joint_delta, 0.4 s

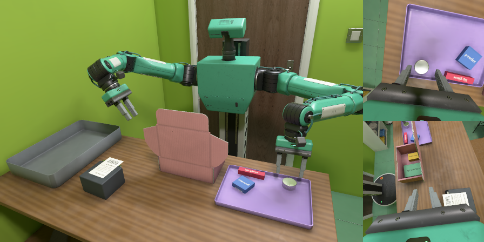R joints 117 38 -110 66 140 -81 -64, 709 -219 246, 0 55 -84, 100 -1 0, 30. L joints 89 60 -82 98 83 -88 38, 633 375 69, 20 0 -98, 0 -100 0, 64. Torso joints 534. Base. Camera 1399 346 621, -81 -40 -43, -42 91 -7

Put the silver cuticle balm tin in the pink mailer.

L488504497501492511498500 B500500500
